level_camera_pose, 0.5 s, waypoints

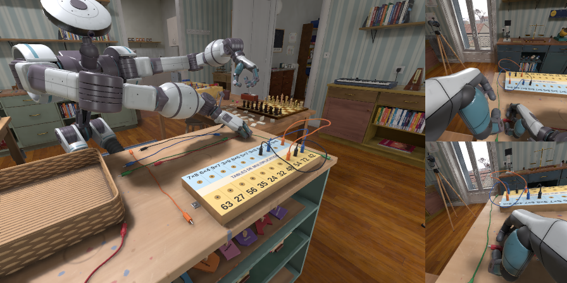R 154 368 892, 53 77 36, 55 1 -84, 11, tips 24 36 133, 26 81 135, 8 54 93. L 148 148 959, -24 88 -41, -87 -1 49, 11, tips 24 -36 133, 26 -81 135, 8 -55 93. Camera 372, -1 41 91, 100 2 0
R538592473553577536555501416011t500500500i500500500m500500500 L537537490476588459413499549011t500500500i500500500m500500500

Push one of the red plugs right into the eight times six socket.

R538594473553577536555502417011t499500500i500499500m499500500 L537537490476589460413499550012i499500500
